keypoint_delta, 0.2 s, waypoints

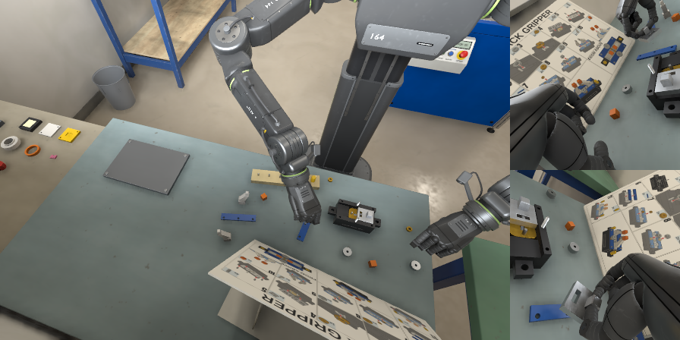R 122 621 264, 2 100 -5, 43 -6 -90, 3, tips 14 27 90, 15 47 92, 5 38 53, -9 35 47, -18 35 42. L 368 597 188, -21 98 -6, 87 22 44, 13, tips 14 -21 91, 14 -58 91, 5 -37 63, -8 -34 55, -18 -33 50. Base. Camera 677, -1 84 54, 100 1 0

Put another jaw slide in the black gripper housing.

R542494511507499492496499498t501507497i501492496m500500500r500500500l500500500 L500500500t500500499i500501500m500500500r500500500l501500500 B500500500
